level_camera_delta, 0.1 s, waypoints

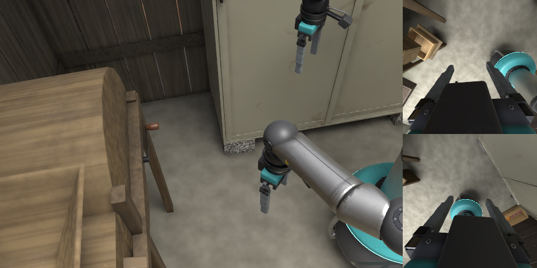R 226 757 828, 0 100 0, 60 0 80, 80. L 98 837 449, 0 100 0, 59 0 80, 80. Camera 1573, -7 79 61, 100 9 0

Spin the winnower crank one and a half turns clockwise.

R500519500 L500518500
